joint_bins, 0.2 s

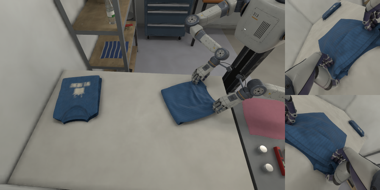R joints 72 15 -95 106 34 -90 97, 494 38 826, 0 0 -100, 100 -5 0, 52, tips 15 13 124, 21 80 125, 4 80 125, -12 81 121, -28 83 109. L joints 33 61 -44 117 46 -63 33, 517 261 832, 0 0 -100, -97 26 0, 52, tips 15 -14 124, 21 -80 125, 4 -80 125, -13 -81 122, -27 -83 109. Torso joints 653. Base. Camera 1131 430 1641, -22 -49 -84, -89 45 -2

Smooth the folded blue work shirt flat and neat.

128 128 128 128 128 128 128 132 128 130 128 128 126 128 128 126 128 128 126 128 128 126 128 128 128 128 128 128 128 128 131 128 126 128 128 129 128 128 129 129 128 130 128 128 130 128 128 128 128 128
